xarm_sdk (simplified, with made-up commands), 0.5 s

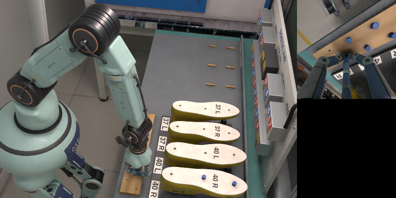R 337 -85 47, 0 0 -100, 87 50 0, 8, tips 0 -11 146, 10 6 147, -11 6 146. Base. Camera 473 -718 1137, -11 67 -74, 99 16 0
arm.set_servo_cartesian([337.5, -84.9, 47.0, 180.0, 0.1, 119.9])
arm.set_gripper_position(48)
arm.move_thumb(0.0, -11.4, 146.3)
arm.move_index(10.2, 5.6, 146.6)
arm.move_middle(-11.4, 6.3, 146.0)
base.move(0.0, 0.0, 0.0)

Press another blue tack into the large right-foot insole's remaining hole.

arm.set_servo_cartesian([339.9, -85.6, 85.5, 180.0, 0.1, 119.9])
arm.set_gripper_position(0)
arm.move_thumb(0.0, 2.8, 138.1)
arm.move_index(-8.8, -4.4, 134.6)
arm.move_middle(6.6, -3.7, 135.0)
base.move(0.0, 0.1, 0.0)
